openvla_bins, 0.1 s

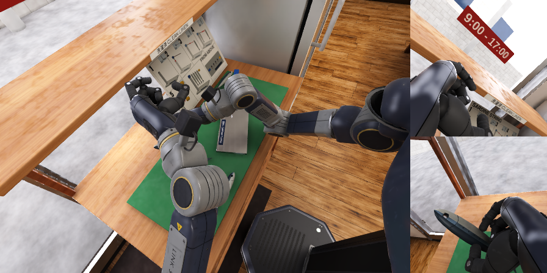R -88 32 554, -37 92 15, -82 -40 40, 13, tips 18 28 107, 17 65 107, 7 45 63, -10 43 56, -22 42 50. L -86 -116 401, 15 -80 58, 98 18 -2, 25, tips 16 -19 107, 16 -74 107, 6 -44 74, -10 -40 66, -21 -39 60. Base. Camera 695, -10 -56 -83

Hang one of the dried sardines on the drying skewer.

133 119 124 118 127 123 0 128 128 128 128 128 128 128 128 128 128 128 128 128 128 128 123 143 128 143 139 128 67 128 128 128 128 128 128 128 128 128 128 128 128 128 128 128 128 128 128
